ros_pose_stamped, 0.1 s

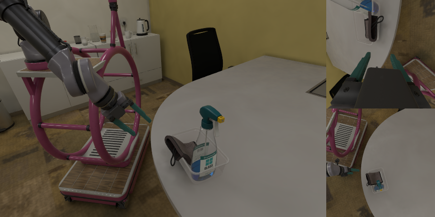R 567 489 149, -30 47 -83, 39 -74 -56, 60. Camera 1045 664 515, -84 -16 -51, -16 99 -5
pose: {position: {x: 0.5673, y: 0.4892, z: 0.1493}, orientation: {x: -0.927, y: -0.236, z: 0.091, w: 0.277}}
gripper: {position: 0.0600}

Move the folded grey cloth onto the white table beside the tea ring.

pose: {position: {x: 0.5789, y: 0.5298, z: 0.1283}, orientation: {x: -0.902, y: -0.272, z: 0.103, w: 0.320}}
